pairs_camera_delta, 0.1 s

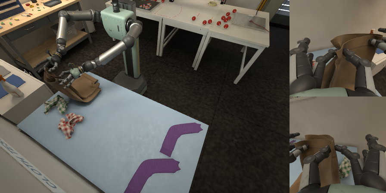R -752 -199 1051, -18 83 -52, -98 -14 10, 2, tips 0 -22 144, 23 78 145, 0 -3 143, -23 78 145. L -627 -127 1018, -83 49 -27, -56 -66 50, 1, tips 0 20 144, 23 -78 145, 0 2 145, -23 -77 146. Base. Camera 1824, 0 -60 -80

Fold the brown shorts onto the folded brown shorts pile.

R: position x=-7 y=+6 z=+5 rotation rx=+0.0 ry=+0.5 rz=+0.6 grip=-2 thumb thumb_x=+0 thumb_y=+14 thumb_z=-5 index index_x=+0 index_y=+0 index_z=+0 middle middle_x=+0 middle_y=-17 middle_z=-11 ring ring_x=+0 ring_y=+0 ring_z=+0 | L: position x=-7 y=+4 z=+4 rotation rx=+0.0 ry=-0.9 rz=-1.2 grip=-1 thumb thumb_x=+0 thumb_y=-15 thumb_z=-5 index index_x=+0 index_y=+0 index_z=+0 middle middle_x=+0 middle_y=+21 middle_z=-13 ring ring_x=+0 ring_y=-1 ring_z=-1 | base forward=+0 left=+0 turn_left=+0.0
